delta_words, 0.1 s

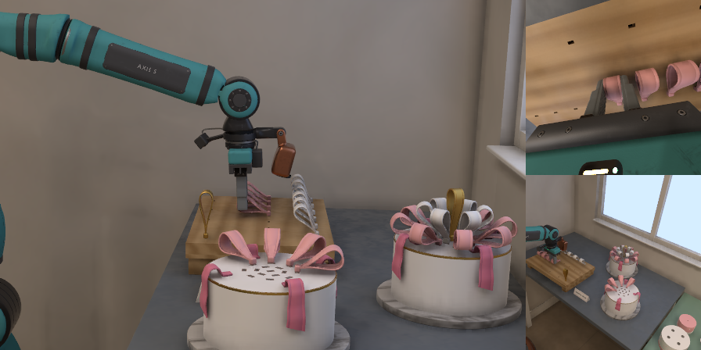R -31 429 1809, 6 100 0, 1 0 100, 24. Base. Camera 521, 1 20 98, 100 -3 0

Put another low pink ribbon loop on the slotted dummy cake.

R left 1 up 17 close 3 B500500500
